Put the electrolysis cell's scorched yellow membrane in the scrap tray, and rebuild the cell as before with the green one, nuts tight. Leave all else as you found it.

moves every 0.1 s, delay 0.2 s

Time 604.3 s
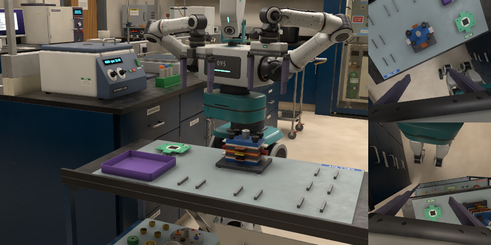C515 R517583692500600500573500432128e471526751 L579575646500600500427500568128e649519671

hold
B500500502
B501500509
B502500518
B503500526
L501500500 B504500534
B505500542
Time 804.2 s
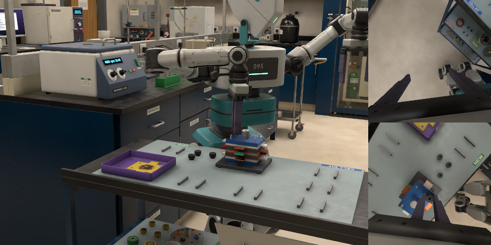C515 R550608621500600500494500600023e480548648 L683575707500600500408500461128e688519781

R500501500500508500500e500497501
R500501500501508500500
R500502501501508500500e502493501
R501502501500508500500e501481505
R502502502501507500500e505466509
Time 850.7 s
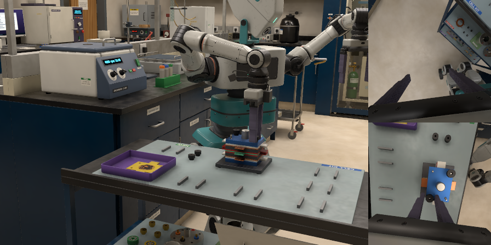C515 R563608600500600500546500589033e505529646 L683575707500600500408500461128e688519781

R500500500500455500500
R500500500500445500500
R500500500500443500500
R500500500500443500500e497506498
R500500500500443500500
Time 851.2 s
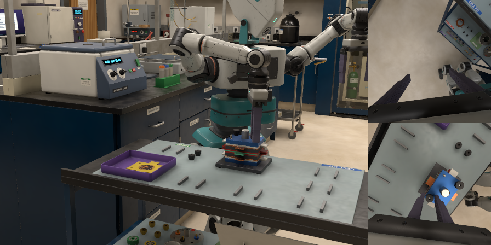C515 R563608600500600500491500600033e503532645 L683575707500600500408500461128e688519781

R500500500500443500500
R500501499499444500500
R500501500500444500500
R500500500500443500500e498505499
R500500500500443500500
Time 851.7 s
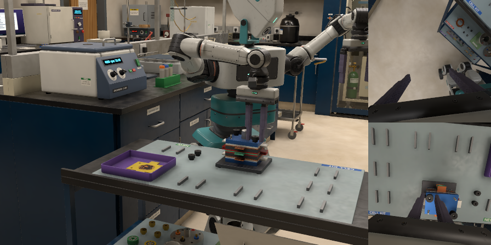C515 R563609600500600500408500540033e502536643 L683575707500600500408500461128e688519781

R500499500500443500500
R500500500500443500500
R500501500500443500500
R500500500500443500500e499503499
R500500500500443500500
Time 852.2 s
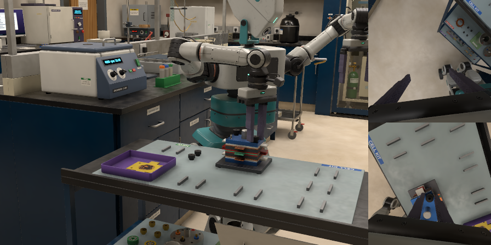C515 R563608600500600500422500438033e501539642 L683575707500600500408500461128e688519781

R500500500500443500500
R500500500500444500500
R500500500500444500500
R500500500500443500500e500504499
R500500500500443500500
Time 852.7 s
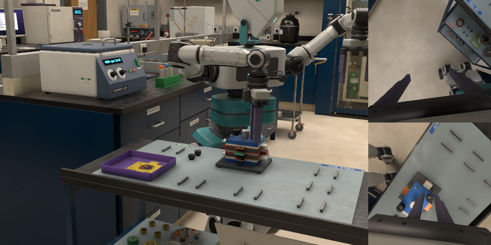C515 R563608600500600500517500401033e500542642 L683575707500600500408500461128e688519781

R500500500500443500500
R499501500500443501500e501502499
R500500500500443500500
R501499500500443500500
R500500500500443500500
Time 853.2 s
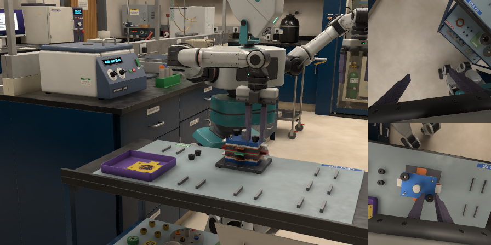C515 R563609600500600500595500468033e500545641 L683575707500600500408500461128e688519781

R500500500500443500500
R499500500500447500481e500500500
R500500500500467500500
hold
hold
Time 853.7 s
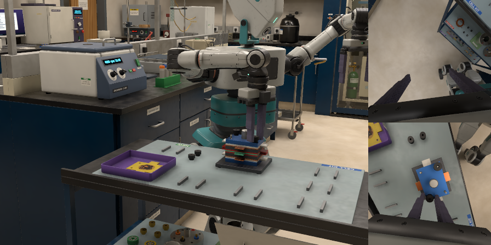C515 R563608600500600500574500567033e500547641 L683575707500600500408500461128e688519781

hold
hold
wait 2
R500500500499524500500
R500500500499548500500
R500500500500556500500
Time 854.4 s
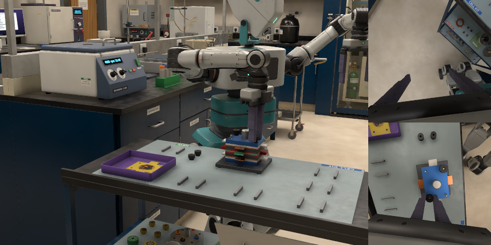C515 R563608600500600500567499574024e500546641 L683575707500600500408500461128e688519781

R500500500500556500500
R500500500500556500500
R500500500500557500500e501494501
R500501500500557500500
R500501500500557500500
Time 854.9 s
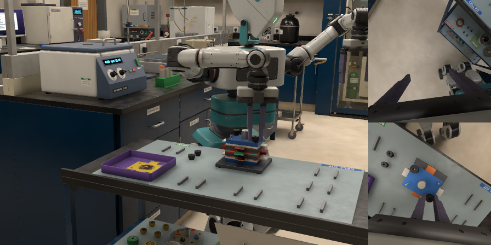C515 R563608600500600500599500484024e500545641 L683575707500600500408500461128e688519781

R499501500500557500500e500494502
R499501500500557499500
R499501500500557499500
R499501500500557500500
R499501500500557500500
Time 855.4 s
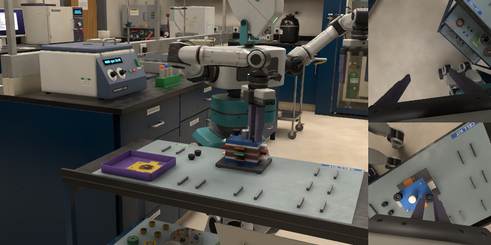C515 R563609600500600500533500406024e500542642 L683575707500600500408500461128e688519781

R499501500500557500500e501493502
R499501500500557500500
R499501500500557500500
R499501500500557500500
R499501500500557500500e501492503
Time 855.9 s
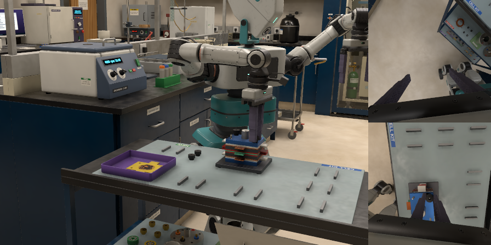C515 R563609600500600500432500426024e501540642 L683575707500600500408500461128e688519781

R500501500499557500500
R500501500499557500500
R500501500500557499500
R500501500500557499500
R500501500500556499500e502491504
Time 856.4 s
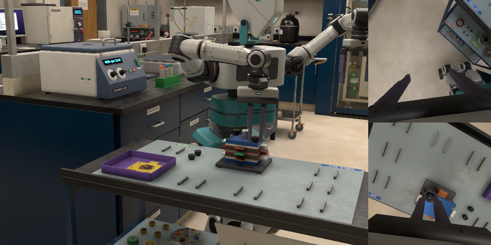C515 R563609600499600500401499514024e502536643 L683575707500600500408500461128e688519781

R500501500499556500500
R500501500499557500500
R500501500500557500500
R500501500500557499500
R500501500499553499500
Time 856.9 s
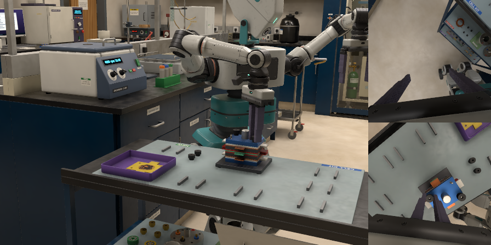C515 R563609600500600500475500597024e503532645 L683575707500600500408500461128e688519781

R500501500500534500500e503492503
hold
R500501500500502500500
hold
R500501500500500500510
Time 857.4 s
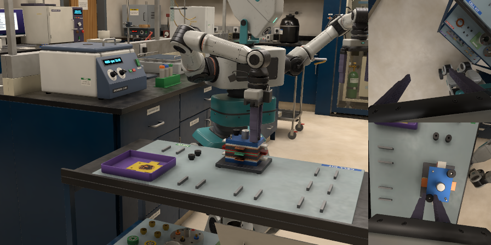C515 R563609600500600500545500589024e505529646 L683575707500600500408500461128e688519781

hold
hold
hold
R500498500
R500490500
R500482500500498500506
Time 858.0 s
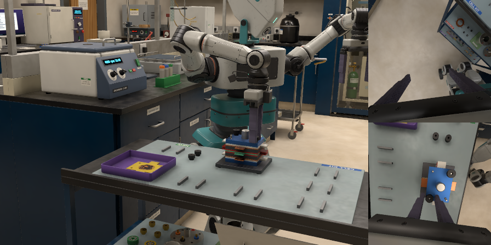C515 R563609600500600500546500589034e505529646 L683575707500600500408500461128e688519781

R497477502500487500500
R492477506500474500500
R481484515500461501500
R470492523500452501500
R465498527500448500500
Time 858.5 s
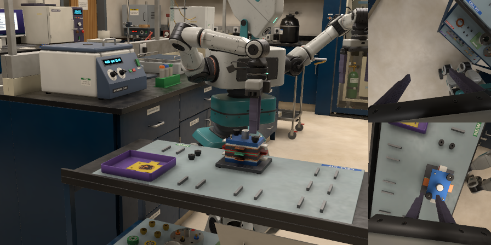C515 R561600601500600500527500596040e502526648 L683575707500600500408500461128e688519781

R464502528500446500500
R463505528500445501500e458514516
R464506528501445501500e460517518
R464510528501445501500e461523518
R465513527501445501500e463526519
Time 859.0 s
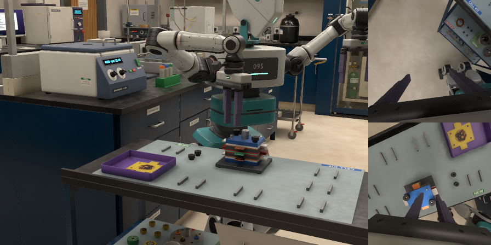C515 R543599616500600499435501576040e478532655 L683575707500600500408500461128e688519781

R466518526501445501500e466529520
R468523524500446501500e470531521
R473530520500446501500
R478535517501446501500
R485537511501450501500
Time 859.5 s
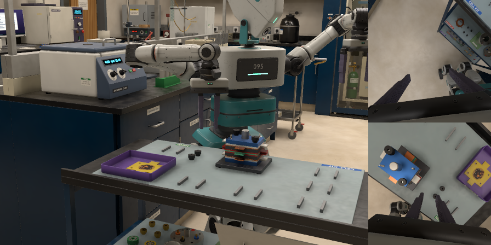C515 R524607630500600499401500483040e458547667 L683575707500600500408500461128e688519781

R492534506500457501500
R497524503500471500500
R499513501500486500500
R500505500500495500500
hold
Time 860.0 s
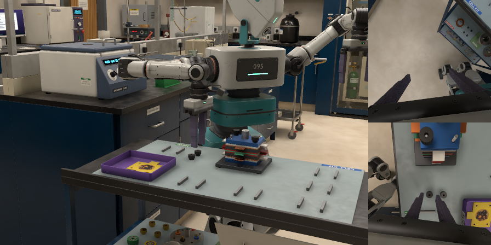C515 R517624636500600499443499418040e452558673 L683575707500600500408500461128e688519781

R500500500
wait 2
R500508500
R500515500501500500500
R500515500
R500511499
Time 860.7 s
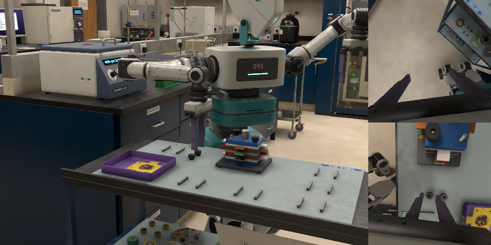C515 R517627636500600499450499413040e452559673 L683575707500600500408500461128e688519781

R500506500
R500502500
hold
R500500500500500500474
hold
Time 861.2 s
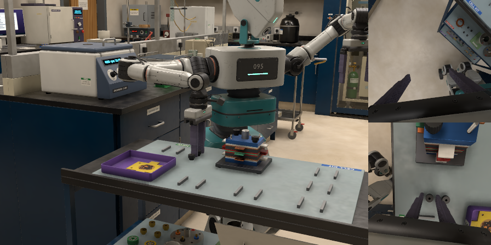C515 R517633636500600500450500413040e452559673 L683575707500600500408500461128e688519781

hold
hold
hold
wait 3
R500491500
R501482500500496500500
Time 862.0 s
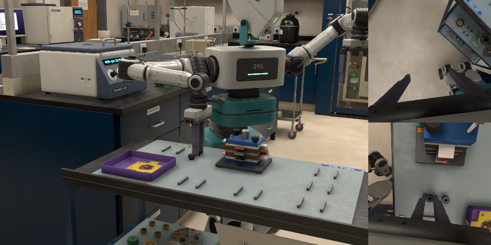C515 R517633636500600500450500413024e452559673 L683575707500600500408500461128e688519781

R503471499500479500500
R505463497500461500500
R511459495500451501500
R517460493500448501500
R524465489500448500500
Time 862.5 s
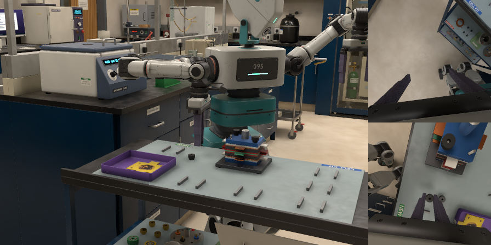C515 R518621635500600500479500402024e453557672 L683575707500600500408500461128e688519781

R529470487501448500500
R534476485500447500500
R537481483500447500500
R539486482500447500500e536481477
R540489482500447500500e537484479
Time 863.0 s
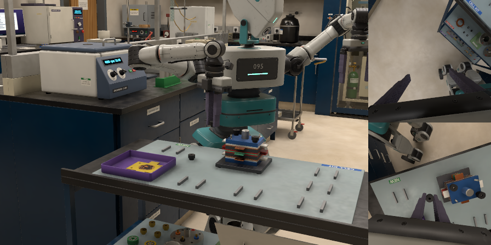C515 R532602629500600500570500429024e465545660 L683575707500600500408500461128e688519781

R541492481499448499500e538489480
R542495481499448499500e539494481
R541498481499447499500e540497483
R539502482500448500500e539501485
R531510486500455500500e530506488
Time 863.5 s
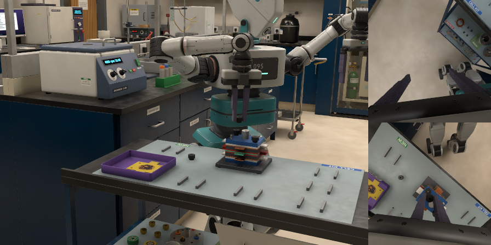C515 R554597619499600500598500520024e486538648 L683575707500600500408500461128e688519781

R521517490499463499500e519509491
R510515494499477499500
R503510498499489499500
R500505500499496500500
R499502501500499500500
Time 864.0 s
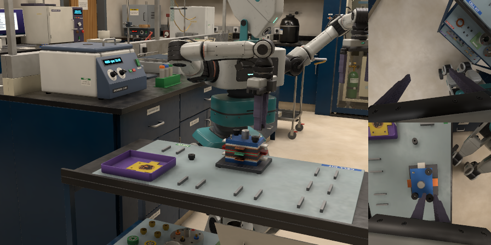C515 R569602612499600500558500581024e500541642 L683575707500600500408500461128e688519781

hold
hold
hold
R500503500
R500506500
R500508501
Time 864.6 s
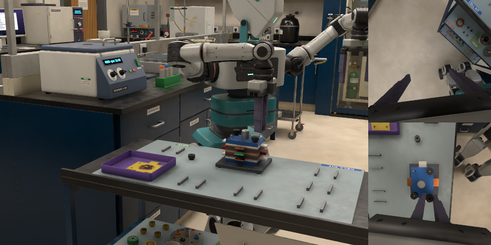C515 R569603612500600500555500583024e500542642 L683575707500600500408500461128e688519781

R500507500
R500506500
R500506500
R500504500
hold
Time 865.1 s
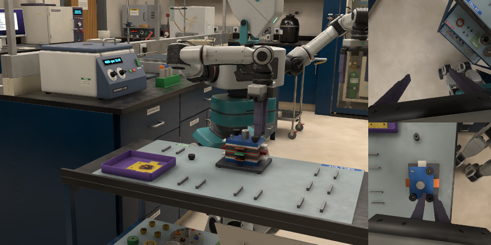C515 R569607612500600500555500583024e499543641 L683575707500600500408500461128e688519781

hold
R500501500501523501500
R500501500501547501500
R500501500500556500500e500493502
R500501500500557500500
